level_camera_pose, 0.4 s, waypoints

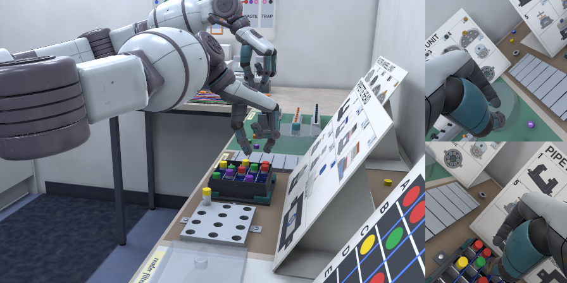R 107 303 925, 9 100 -1, 100 -9 4, 12, tips 21 35 153, 23 81 155, 9 55 93. L 135 207 1245, -1 100 0, -87 -1 49, 1, tips 21 -42 153, 24 -73 155, 9 -55 93. Camera 407, 0 30 95, 100 0 0
R527576481509600499600491504012t500500500i500500500m500500500 L534552561499600500413499549001t500500500i500500500m500500500

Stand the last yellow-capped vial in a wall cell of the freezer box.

R511577465506600504576493565013
